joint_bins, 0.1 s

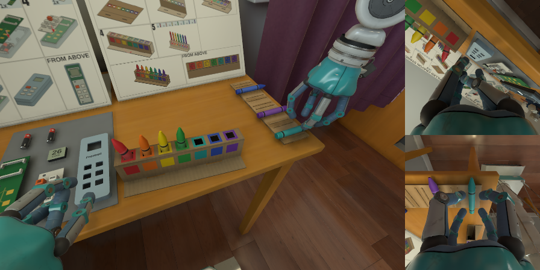R joints 13 55 -26 112 62 -88 -100, 353 -346 49, -1 14 -99, -72 68 11, 37, tips 0 -25 124, 25 0 123, 0 25 123, -26 0 123. L joints 15 36 -79 132 -33 -81 74, 303 108 74, 81 -20 -56, -54 13 -83, 0, tips 0 -22 111, 18 0 130, 0 -25 130, -17 0 131. Torso joints 501. Base. Head -20 47. Camera 151 -27 314, 64 -23 -73, -34 -94 0

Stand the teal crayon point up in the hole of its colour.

128 127 127 126 127 130 127 74 128 128 128 128 128 128 128 128 128 128 128 128 128 128 128 128 128 128 128 0 128 128 128 128 128 128 128 128 128 128 128 128 128 128 128 128 128 128
